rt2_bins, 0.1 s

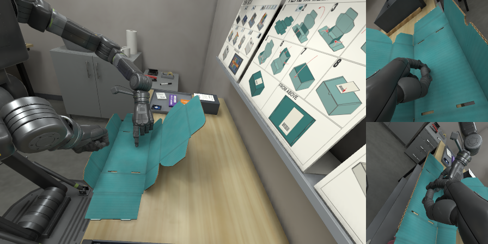R 386 -155 924, 14 6 -99, 1 100 6, 0, tips 32 78 94, 29 110 121, 5 40 64, -10 38 58, -22 37 54. L 469 66 834, 1 -3 -100, -27 96 -4, 0, tips 33 -78 95, 28 -96 126, 6 -40 64, -10 -38 59, -22 -37 55. Base. Camera 591 -503 1303, 7 83 -55, 99 0 13

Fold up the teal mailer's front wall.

0 132 113 126 129 134 128 255 128 128 128 128 128 128 128 128 128 128 128 128 128 128 128 123 126 128 127 127 132 255 128 128 128 127 126 128 128 128 128 128 128 128 128 128 128 128 128 128
